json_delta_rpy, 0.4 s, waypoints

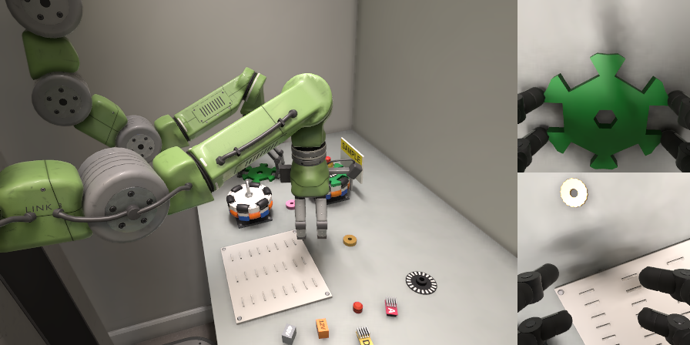R 475 -56 76, 0 0 -100, -34 -94 0, 60, tips 18 -43 145, 18 33 133, -18 35 135, -18 -33 134. L 449 289 14, 0 0 -100, -89 46 0, 97, tips 18 58 148, 18 -55 147, -18 -55 147, -18 57 146. Base. Camera 293 -544 513, 15 85 -51, 97 -24 -10

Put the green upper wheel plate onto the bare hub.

{"right": {"position": {"x": 0.2, "y": 0.4, "z": 0.0}, "grip": 0.40, "thumb": {"thumb_x": 0.0, "thumb_y": 8.9, "thumb_z": -11.8}, "index": {"index_x": 0.0, "index_y": -1.0, "index_z": -2.7}, "middle": {"middle_x": 0.0, "middle_y": -2.3, "middle_z": -4.5}, "ring": {"ring_x": 0.0, "ring_y": 0.7, "ring_z": -3.2}}, "left": {"position": {"x": -1.3, "y": 0.2, "z": 4.2}, "rotation": {"roll": -0.1, "pitch": 0.3, "yaw": 0.0}, "grip": 0.65, "thumb": {"thumb_x": 0.0, "thumb_y": -6.1, "thumb_z": 0.8}, "index": {"index_x": 0.0, "index_y": 15.5, "index_z": 0.7}, "middle": {"middle_x": 0.0, "middle_y": 15.6, "middle_z": 0.7}, "ring": {"ring_x": 0.0, "ring_y": -17.7, "ring_z": 1.0}}, "base": {"forward": -0.1, "left": 0.0, "turn_left": 0.0}}
